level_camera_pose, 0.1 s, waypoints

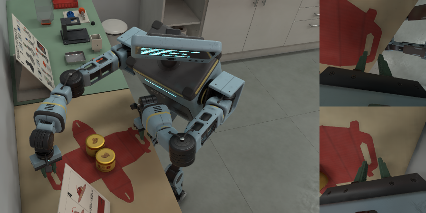R -341 1212 831, 0 100 1, -81 1 -58, 30. L 50 1212 1066, 1 100 1, 82 -2 57, 30. Base. Camera 1249, 7 69 72, 100 -10 0
R415803458500600501419501442030 L512803517501600501582498557030 B500500500

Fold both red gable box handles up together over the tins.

R414804457499600500419499442030 L513803517501600502582498557030
